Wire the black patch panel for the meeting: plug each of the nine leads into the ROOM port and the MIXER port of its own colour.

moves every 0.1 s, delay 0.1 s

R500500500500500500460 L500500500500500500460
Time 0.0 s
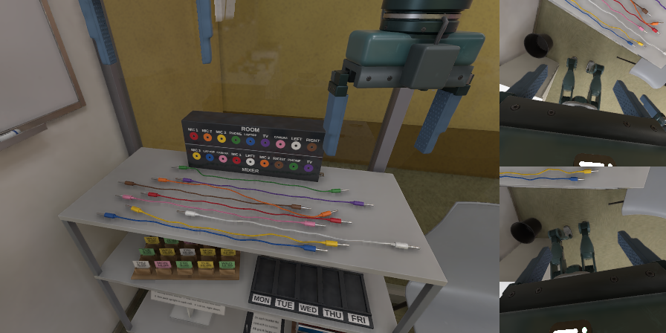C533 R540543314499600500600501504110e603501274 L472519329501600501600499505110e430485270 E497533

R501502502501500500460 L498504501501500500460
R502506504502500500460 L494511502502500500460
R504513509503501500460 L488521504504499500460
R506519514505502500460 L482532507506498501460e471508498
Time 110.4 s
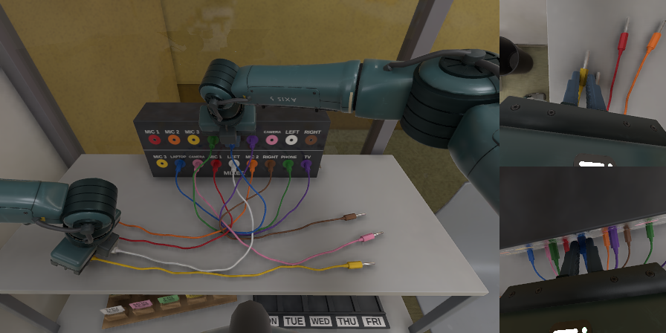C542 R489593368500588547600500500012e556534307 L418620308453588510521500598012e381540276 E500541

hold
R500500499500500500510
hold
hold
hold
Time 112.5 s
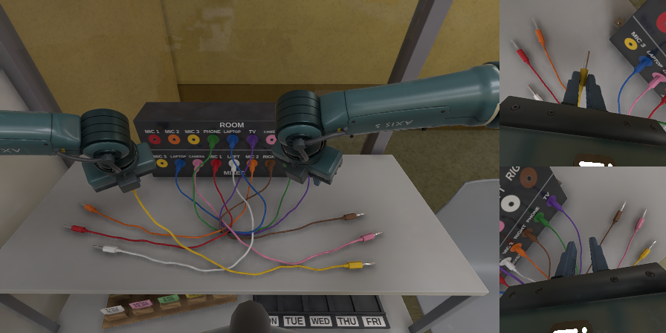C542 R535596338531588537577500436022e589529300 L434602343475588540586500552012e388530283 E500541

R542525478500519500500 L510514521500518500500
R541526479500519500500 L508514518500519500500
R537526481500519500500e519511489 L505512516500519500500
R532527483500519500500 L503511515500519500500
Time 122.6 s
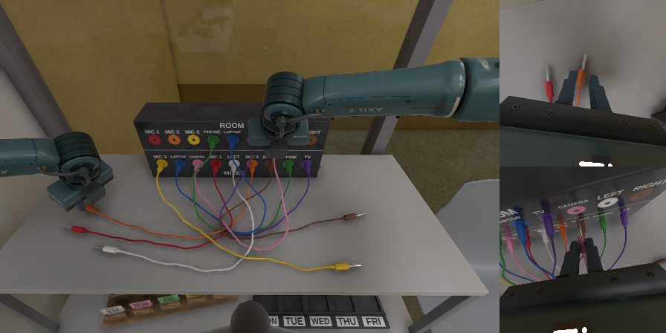C542 R514593358501587549600499500012e582530303 L401619342458588522547500588022e381539277 E500541

R500499505 L500506500
R500499505499500500500 L500506500
R500500504 L500506499
R500500504 L500506500
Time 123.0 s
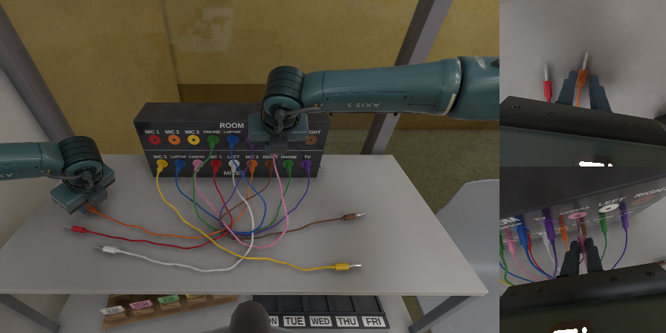C542 R514593360500588547600500500012e581531303 L401621342457588522545500589022e382540278 E500541

R500500505 L500506500
R500500504 L500506500
R500501504 L500506500
L500504500
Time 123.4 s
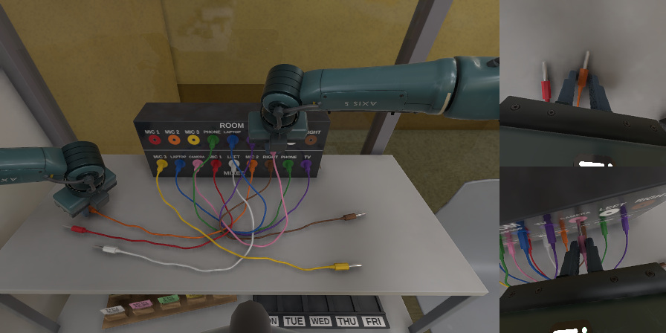C542 R514593362500588547600500500012e581531303 L401624342457588522545500589022e383541278 E500541

R500501502 L500503500
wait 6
R500502500
hold
hold
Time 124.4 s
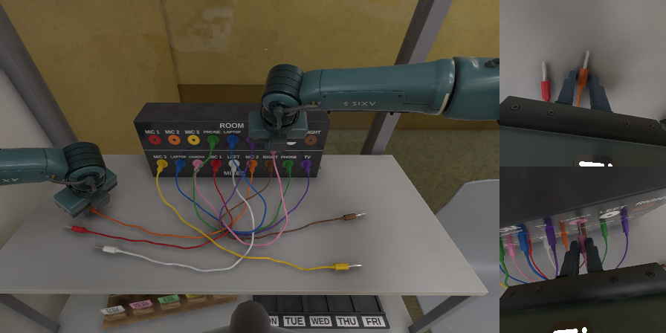C542 R514593362500588548600500500012e580531304 L401624342457588522545500589023e383541279 E500541

R499501505 L500502500499500500477
R499501510
R499501514 L499501499
R500500518
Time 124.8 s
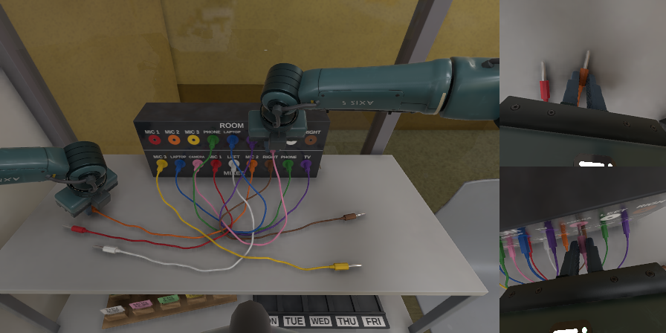C542 R514593364500588547600500500013e580531304 L401624343457588522545500589013e383541279 E500541

R500501519
R500501522
R500500518
R500500513 L500501502
